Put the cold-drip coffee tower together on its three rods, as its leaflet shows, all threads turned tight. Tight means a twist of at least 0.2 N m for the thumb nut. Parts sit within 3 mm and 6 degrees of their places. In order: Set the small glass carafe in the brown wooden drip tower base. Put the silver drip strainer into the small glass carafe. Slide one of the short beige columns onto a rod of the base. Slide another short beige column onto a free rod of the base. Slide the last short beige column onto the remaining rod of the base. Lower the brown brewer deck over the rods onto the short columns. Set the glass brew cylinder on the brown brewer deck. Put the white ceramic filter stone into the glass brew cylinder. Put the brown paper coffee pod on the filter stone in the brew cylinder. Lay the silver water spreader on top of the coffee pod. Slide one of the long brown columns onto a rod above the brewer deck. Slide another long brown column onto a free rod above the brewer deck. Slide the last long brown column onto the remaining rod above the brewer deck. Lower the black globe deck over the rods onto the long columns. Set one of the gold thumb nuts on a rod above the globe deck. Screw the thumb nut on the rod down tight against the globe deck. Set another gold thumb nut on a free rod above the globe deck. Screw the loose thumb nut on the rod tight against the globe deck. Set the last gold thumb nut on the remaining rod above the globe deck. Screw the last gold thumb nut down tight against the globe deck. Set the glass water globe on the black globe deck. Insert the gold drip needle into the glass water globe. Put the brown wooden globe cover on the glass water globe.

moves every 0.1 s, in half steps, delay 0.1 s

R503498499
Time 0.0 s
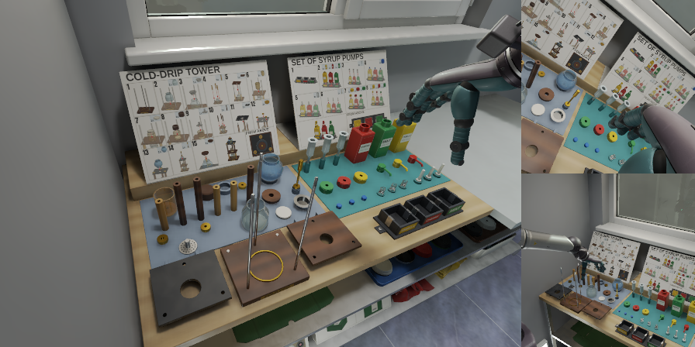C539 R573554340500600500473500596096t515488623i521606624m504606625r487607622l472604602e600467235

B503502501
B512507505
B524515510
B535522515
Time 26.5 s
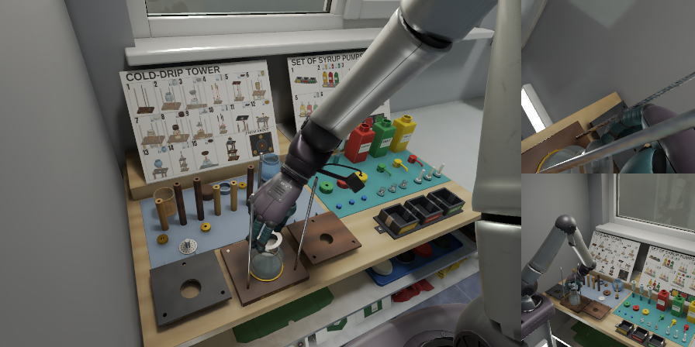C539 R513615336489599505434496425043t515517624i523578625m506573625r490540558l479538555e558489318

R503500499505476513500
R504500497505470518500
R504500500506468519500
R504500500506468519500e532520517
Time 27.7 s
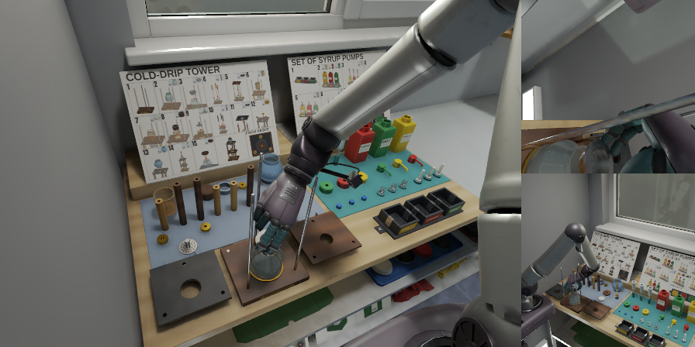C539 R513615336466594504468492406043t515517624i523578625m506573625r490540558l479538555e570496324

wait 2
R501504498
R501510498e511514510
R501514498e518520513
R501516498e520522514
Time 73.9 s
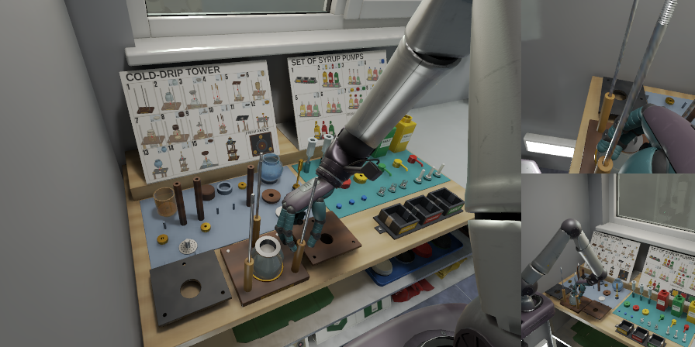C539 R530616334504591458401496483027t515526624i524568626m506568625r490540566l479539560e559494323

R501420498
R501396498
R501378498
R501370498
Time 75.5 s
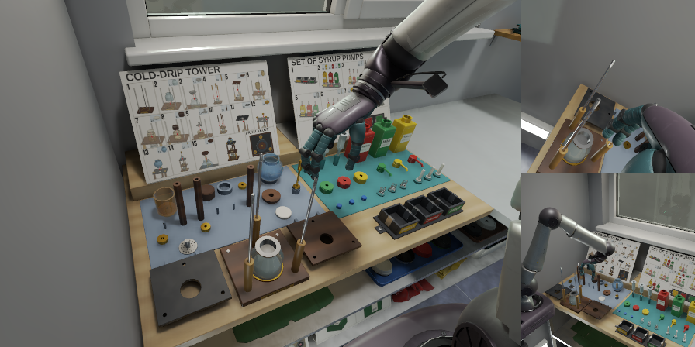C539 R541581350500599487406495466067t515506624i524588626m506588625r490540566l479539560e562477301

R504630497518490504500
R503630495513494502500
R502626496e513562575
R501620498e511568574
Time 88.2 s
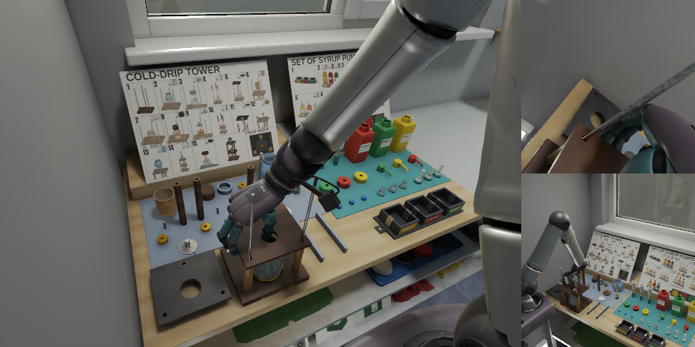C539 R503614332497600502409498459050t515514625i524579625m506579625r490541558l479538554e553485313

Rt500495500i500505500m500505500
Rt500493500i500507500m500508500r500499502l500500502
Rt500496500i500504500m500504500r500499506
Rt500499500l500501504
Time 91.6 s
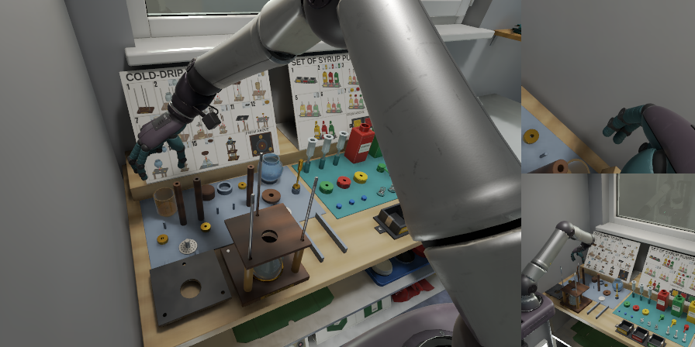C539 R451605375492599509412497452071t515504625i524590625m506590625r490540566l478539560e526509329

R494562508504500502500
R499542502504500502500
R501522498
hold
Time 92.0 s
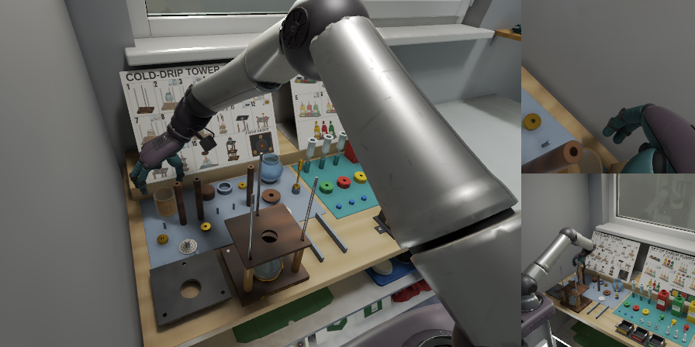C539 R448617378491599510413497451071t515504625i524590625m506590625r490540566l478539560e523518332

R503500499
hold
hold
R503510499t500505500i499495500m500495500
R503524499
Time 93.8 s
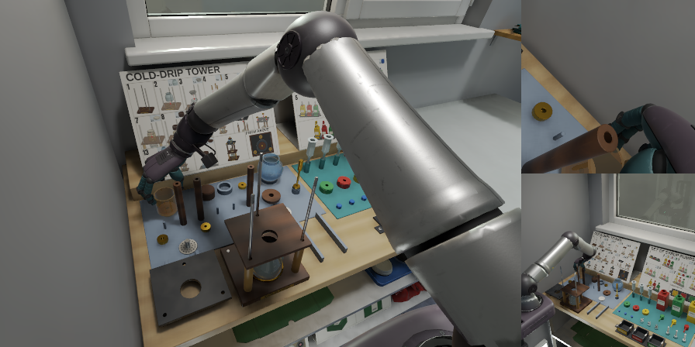C539 R448627378491599511413497451047t515515624i524577625m506577625r490540563l479539558e522525335

R503452499r500500497
R503418499t501518497m500491498r500500497l500500498
R503392499i499491499r500501497l500500498
R503374499
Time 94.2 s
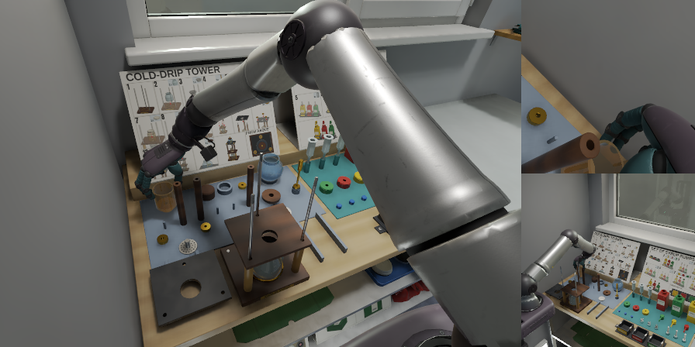C539 R448622378491599511413497451047t515514624i524577625m506576625r490540560l479539555e523520333

R505368498l500501498e508434464
R512370493e512432461
R526376484500498500500r500501499e522430459
R548388470500496500500e539424457
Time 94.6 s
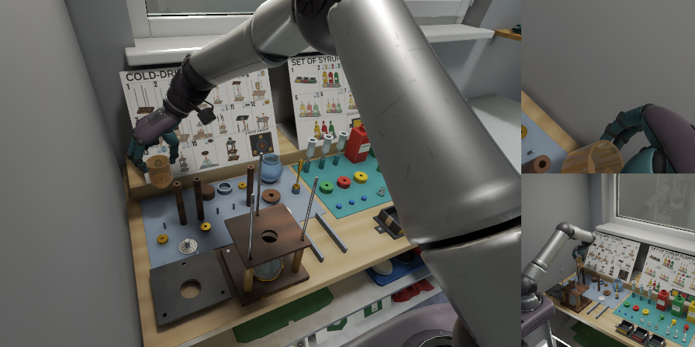C539 R448598377491599511413497451047t515515624i524577625m506576625r490541557l479540552e525508327

R572402457500492500500r499501499l500501499e552420452
R588414447500488500500
R595424442500484500500
R599430439498482499500r500502499
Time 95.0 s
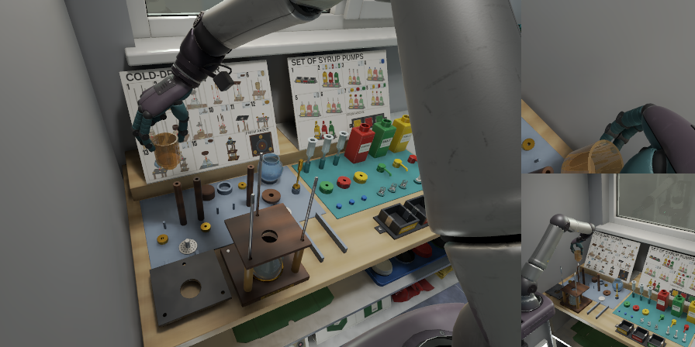C539 R457582372490599511415497448047t515515624i524577625m506576625r490542556l478541551e534493318

R599434437498480499500
R601436438498480499500
R602438436499480502500
R604438437499482502500
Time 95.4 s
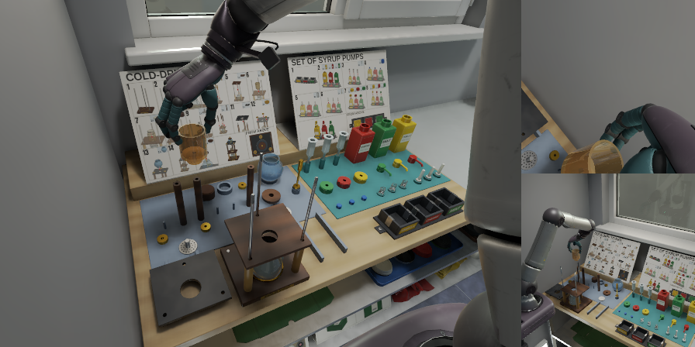C539 R476568360489599510422498438047t515515624i524577625m506576625r490543556l478541551e545481307

R605440435498482499500
R605444435498480499500
R605450435498480499500
R607460434498484499500
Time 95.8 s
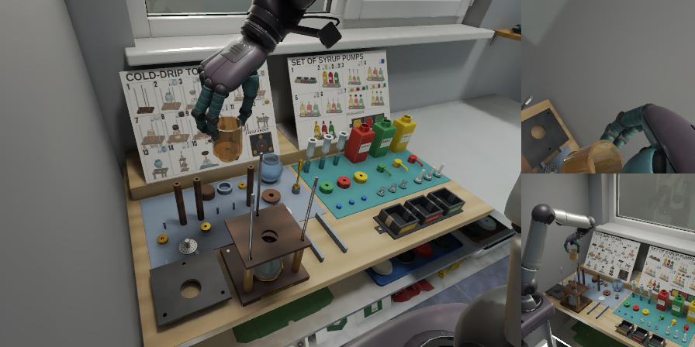C539 R494557349487599509429497430047t515515624i524577625m506576625r490543556l478541551e553473293

R605478435498488499500
R579528452
R547578472
R519616489
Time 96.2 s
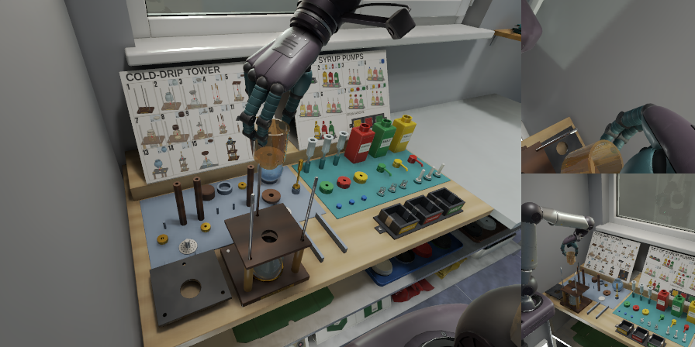C539 R511554337487599508435497424047t515515624i524577625m506576625r490543556l478541551e557469280

R508628497
R503626499
R503618499e492528572
R501602498
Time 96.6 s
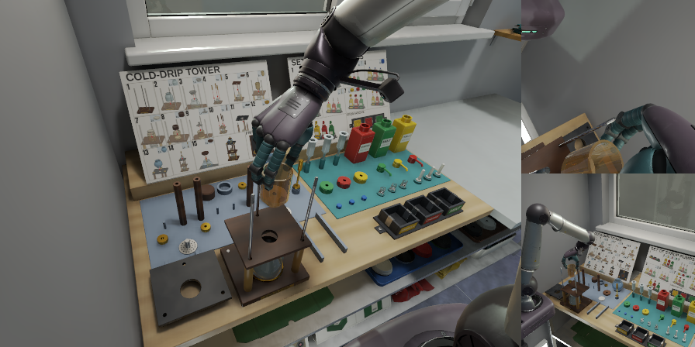C539 R514575336487599506435496424047t515515624i524577625m506576625r490543556l478541551e557472290

R502584496
R502560496
R504542497
R503522499
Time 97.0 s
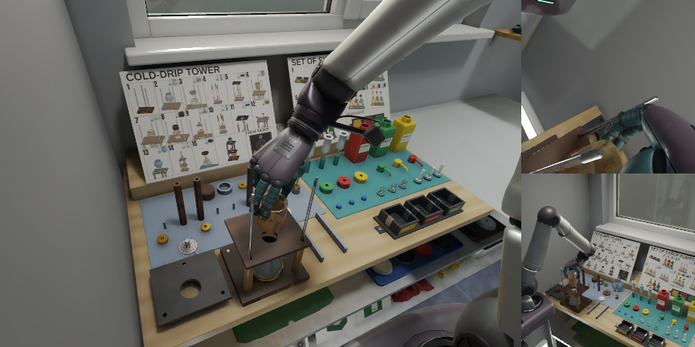C539 R513592336487599506435496424047t515515624i524577625m506576625r490543556l478541551e556477301

hold
hold
R501498498
hold
hold
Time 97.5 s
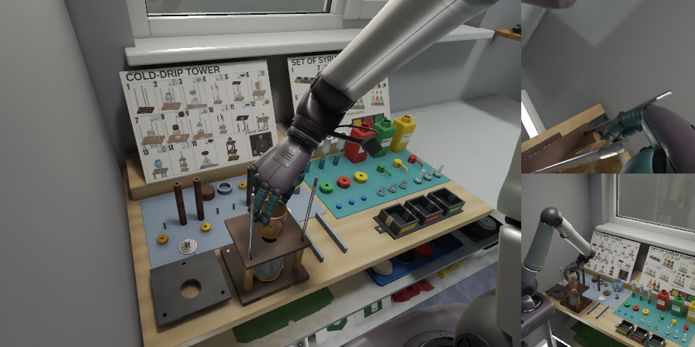C539 R514595336487599507435497424047t515515624i524577625m506576625r490543556l478541551e556478303

hold
R501502498
R501508498
R501514498
R501516498
R501518498
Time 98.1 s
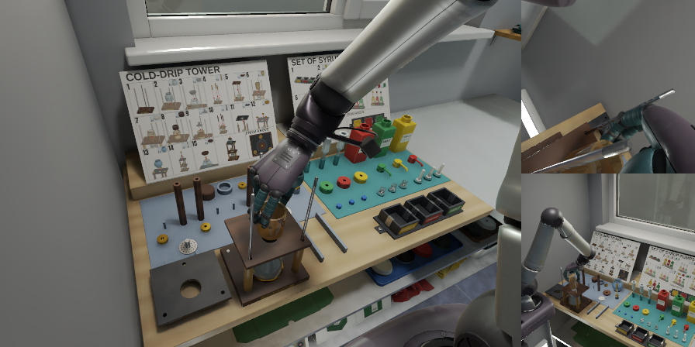C539 R514596336487599507435497424047t515515624i524577625m506576625r490543556l478541551e556479304

R501520498
R501520498
R501516498
hold
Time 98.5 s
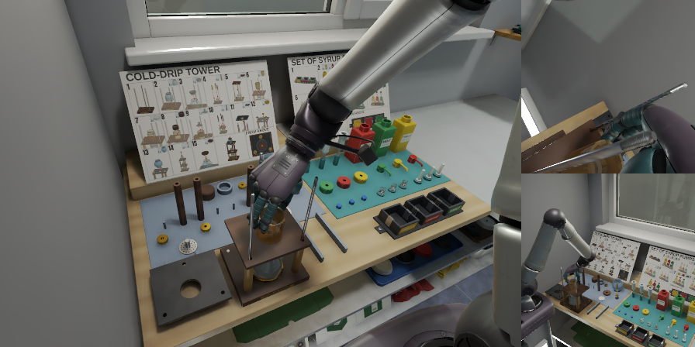C539 R513599336487599507435497424047t515515624i524577625m506576625r490543556l478541551e556480306

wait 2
R503500499t500514498i499493499m500493498
Rt500505500i500498500m500498500
Rt500499500i500501500m500501500
Rt500497500i500503500m500503500
Rt500495500i500505500m500505500
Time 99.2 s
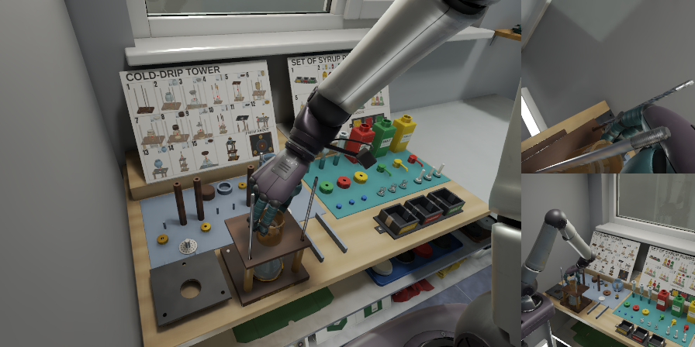C539 R513601336487599507435497424049t515514625i524578625m506577626r490543556l478541551e556481307

Rt500494500i500507500m500508500r500498504l500500503
Rt500497500i500505500m500505500l500499503
Ri500502500r500498507l501498506
R501496498r500500504
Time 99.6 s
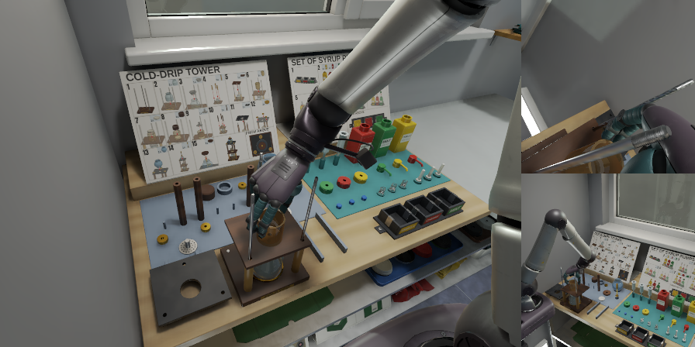C539 R514601336487599507435497424061t515508625i524584625m506584626r490542558l478541553e556481307

R501486498r500500504l500500503
R501474498l500500502
R501468498r500500502
R501470498
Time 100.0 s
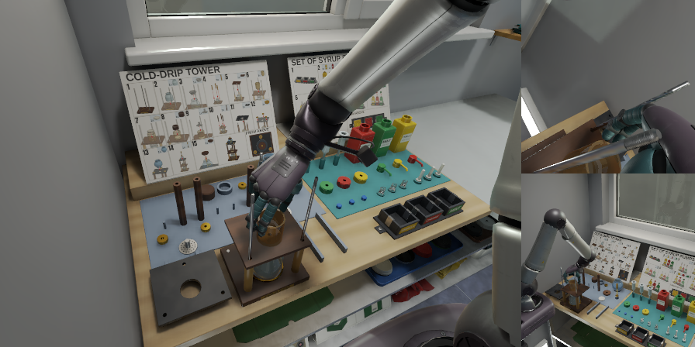C539 R513600336487599507435497424062t515508624i524585625m506585625r490541564l478540558e556480306

R501480498r500499501l501500501
Rr500499501
hold
hold
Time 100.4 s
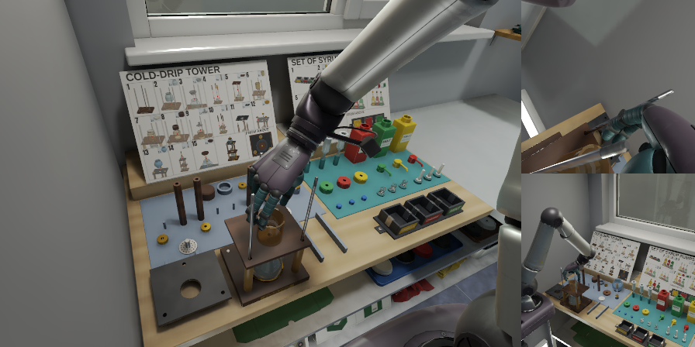C539 R513595336487599507435497424062t515508624i524585625m506585625r490540565l479539559e557478303

R503478499
R502454501t500505500i500498500m500497500
R504422506t500503500i500497500
R506402510t500506500i500497500m500497500
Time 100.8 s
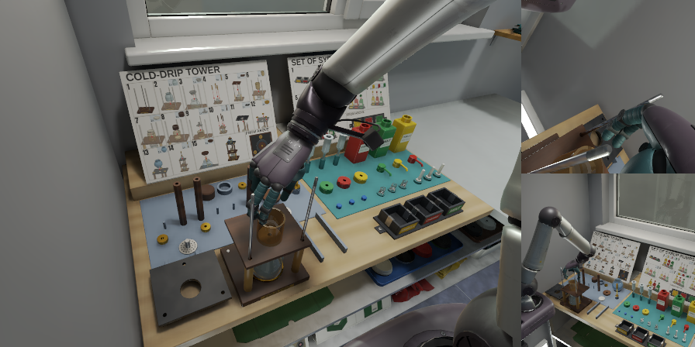C539 R513590337487599507435497424058t515510624i524584625m506583625r490540566l479539559e557477301

R509388522t499500500i500499500m500499500
R513386537498502499500t500499500
R520402563497506496500
R528424585496510494500
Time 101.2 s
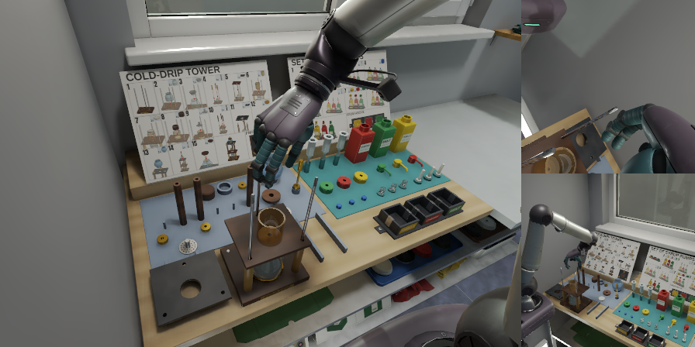C539 R515574340487599507435497424055t515512624i524582625m506582626r490540566l479539559e557473292

R534460605495512493500
R536492613495514493500
R537528611496514494500
R534556603497512492500
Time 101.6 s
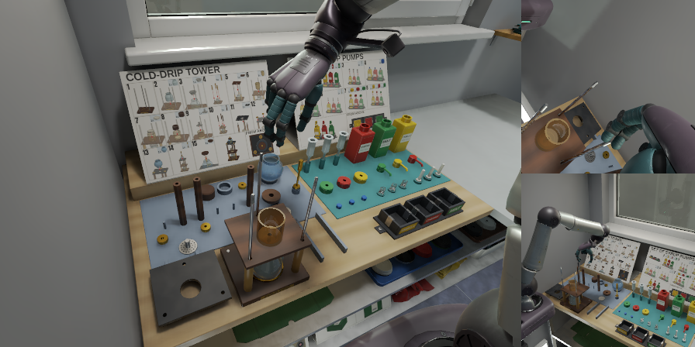C539 R521565360492600504429497430056t515511624i524582625m506582626r490540566l479539559e558476300

R528582585497512492500e493560588
R522600569497512492500
R516612550
R511618537
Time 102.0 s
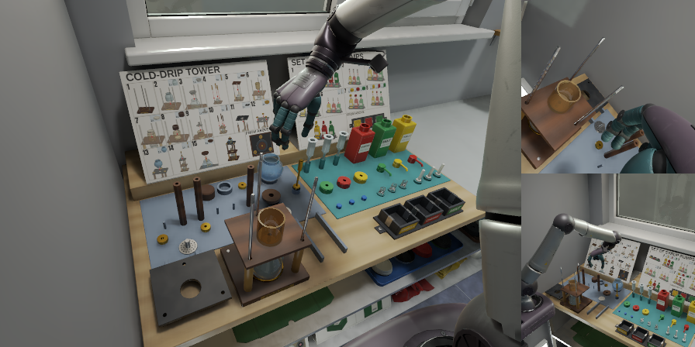C539 R526580375497600502424499435056t515511624i524582625m506582626r490540566l479539559e558487316

R508622524
R506626516
R505626509
R504626502
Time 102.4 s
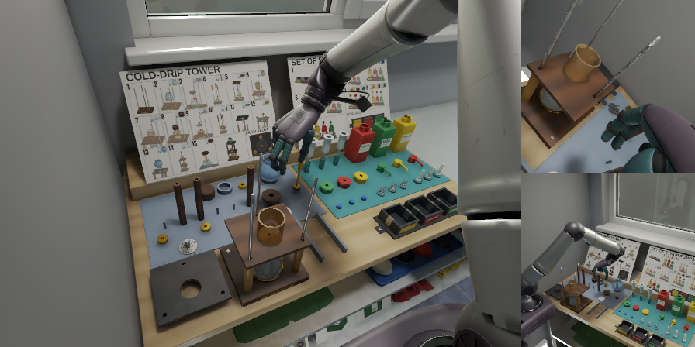C539 R527602380497600502424499436056t515511624i524582625m506582626r490540566l479539559e559498327

R503620499e496566545
R502612496e493566541
R501596498
R499580497
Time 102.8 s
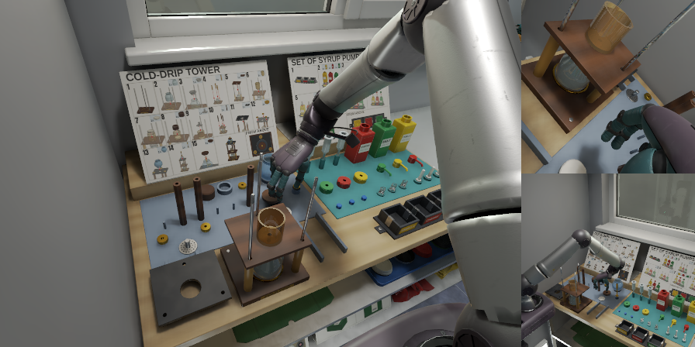C539 R528623380497600502424499436056t515511624i524582625m506582626r490540566l479539559e558510336

R499558497
R499540497
R501520498
hold
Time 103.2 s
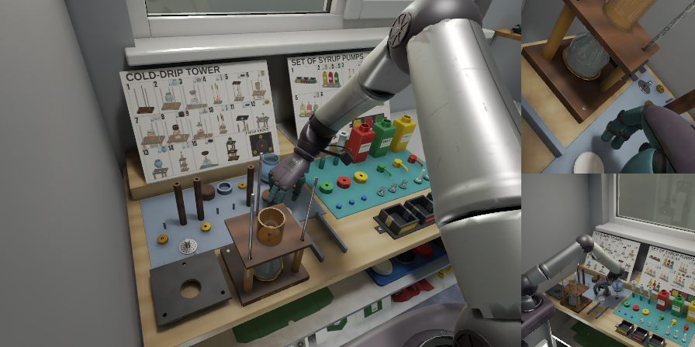C539 R527634380497600502423499436056t515511624i524582625m506582626r490540566l479539559e558518340

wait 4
R499498497
hold
hold
R498516499500502500500
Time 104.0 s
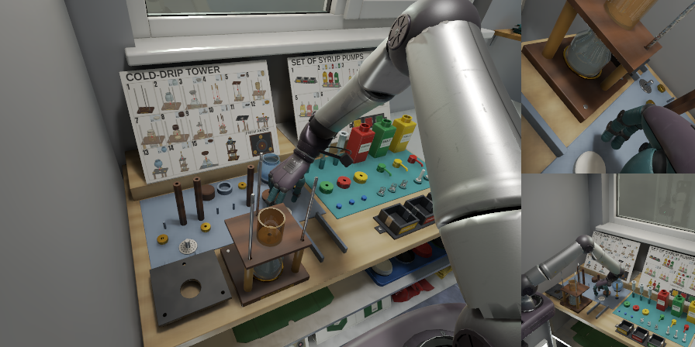C539 R527634380497600502424499436056t515511624i524582625m506582626r490540566l479539559e559519340

R500530500
R501538498
R501530498
R499518497
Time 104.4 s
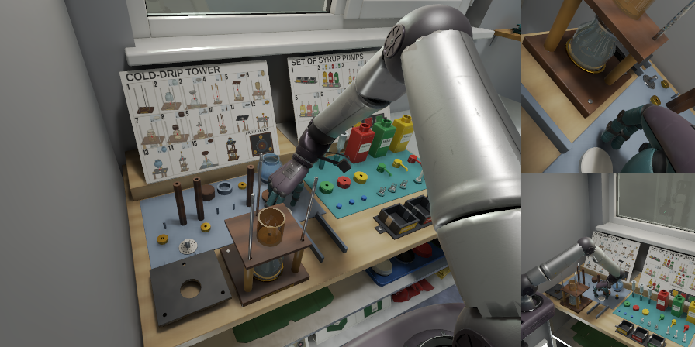C539 R527639380497600502423499436056t515511624i524582625m506582626r490540566l479539559e559522341

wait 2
R501500498
hold
Rt500505500i500495500m500495500
hold
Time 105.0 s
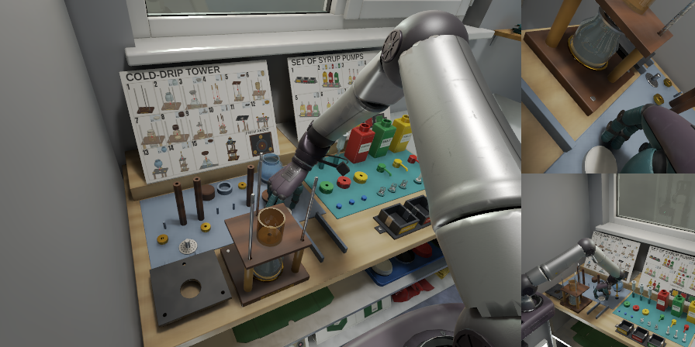C539 R527640380497600502423499436056t515511624i524582625m506582626r490540566l479539559e559523342

Ri500495500m500495500
Rt500504500i500495500m500495500
Rt500504500i500495500m500495500
Rt500504500i500495500m500495500
